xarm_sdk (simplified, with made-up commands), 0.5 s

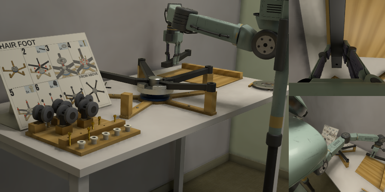R 833 -211 76, 1 0 -100, -99 -12 -1, 32. Base. Camera -555 1611 513, 63 -73 -26, -75 -66 3
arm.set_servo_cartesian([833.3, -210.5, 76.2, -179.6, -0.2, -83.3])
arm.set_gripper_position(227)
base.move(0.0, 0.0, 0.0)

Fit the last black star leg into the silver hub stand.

arm.set_servo_cartesian([751.0, -111.9, 123.4, -181.9, -0.2, -38.8])
arm.set_gripper_position(0)
base.move(-0.1, 0.0, 0.0)
